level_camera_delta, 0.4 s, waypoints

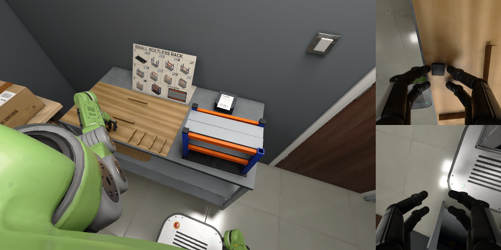R 251 1108 -30, 19 98 -8, -98 19 2, 40, tips 18 -28 147, 18 28 147, -18 28 147, -18 -28 147. L -452 780 501, 0 100 0, 49 0 87, 31, tips 18 24 147, 18 -23 146, -18 -24 146, -18 24 147. Base. Head 20 55. Camera 1625, 0 82 57, 100 0 0

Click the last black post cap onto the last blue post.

R500500500500500500501t500500501i500500500m500500500r500500500 L500500500500500500489t500494500i500505500m500505500r500493500 B500500500
